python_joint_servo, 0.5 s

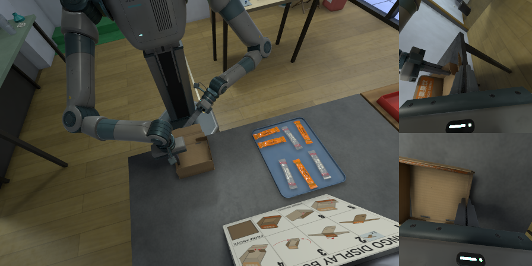R joints 54 21 -70 93 -124 96 64, 580 -71 14, 1 0 -100, 1 -100 0, 2. L joints 8 41 -53 125 -147 29 -55, 425 7 36, 42 -80 -43, -71 1 -71, 7. Torso joints 755. Base. Camera 929 30 763, -53 4 -85, 25 96 -11
right.servo_j([0.938, 0.366, -1.225, 1.632, -2.161, 1.673, 1.121])
right.gripper.move(0.002)
left.servo_j([0.137, 0.712, -0.930, 2.174, -2.565, 0.510, -0.965])
left.gripper.move(0.007)
torso.move(0.755)
base.move(0.000, 0.000, 0.000)

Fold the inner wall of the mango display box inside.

right.servo_j([0.932, 0.366, -1.229, 1.632, -2.163, 1.669, 1.122])
right.gripper.move(0.000)
left.servo_j([0.225, 0.622, -0.853, 2.167, -2.597, 0.720, -0.899])
left.gripper.move(0.041)
